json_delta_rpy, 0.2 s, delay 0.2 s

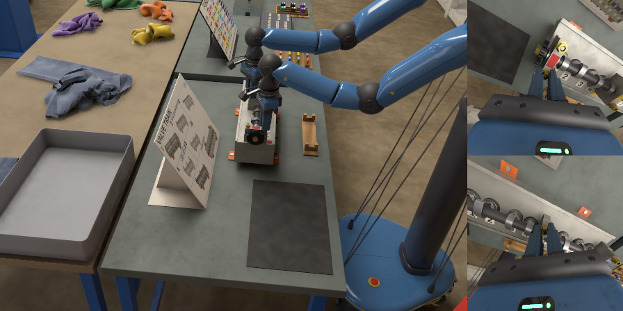R 672 -107 189, 0 0 -100, 60 -80 0, 14. L 615 93 188, 0 0 -100, 30 -95 0, 14. Base. Camera 645 1344 1057, 4 -78 -63, -100 -9 4

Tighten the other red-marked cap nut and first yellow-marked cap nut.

{"right": {"grip": 0.31}, "left": {"grip": 0.31}}
